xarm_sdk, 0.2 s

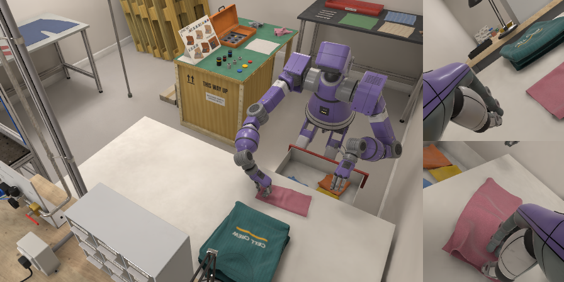R 602 -83 824, 0 0 -100, -13 99 0, 16, tips 15 31 125, 21 62 125, 4 63 125, -13 63 122. L 468 212 903, 37 0 -93, -93 1 -37, 0, tips 14 -43 124, 21 -52 126, 4 -51 125, -13 -51 122. Base. Camera 1580 289 2067, -62 -42 -67, -55 83 -2
right.set_servo_cartesian([601.9, -83.3, 824.3, 179.9, -0.2, -172.6])
right.set_gripper_position(143)
right.move_thumb(15.0, 31.3, 124.5)
right.move_index(21.0, 62.3, 125.5)
right.move_middle(3.9, 62.6, 125.4)
right.move_ring(-12.5, 62.5, 121.7)
left.set_servo_cartesian([467.9, 212.4, 903.1, -158.1, 0.0, -90.5])
left.set_gripper_position(0)
left.move_thumb(14.5, -42.5, 124.3)
left.move_index(21.5, -52.1, 126.1)
left.move_middle(3.8, -51.2, 125.3)
left.move_ring(-12.6, -50.7, 121.7)
base.move(0.0, 0.0, 0.0)

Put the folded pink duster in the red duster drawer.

right.set_servo_cartesian([602.2, -85.3, 824.7, 179.9, -0.2, -172.6])
right.set_gripper_position(221)
right.move_thumb(14.9, 26.6, 124.4)
right.move_index(20.8, 67.1, 125.2)
right.move_middle(3.8, 67.5, 125.2)
right.move_ring(-12.5, 68.1, 121.7)
left.move_thumb(14.6, -46.4, 123.0)
left.move_index(20.8, -49.0, 125.1)
left.move_middle(3.8, -50.8, 125.1)
left.move_ring(-12.6, -50.6, 121.7)
base.move(0.1, 0.0, 0.0)
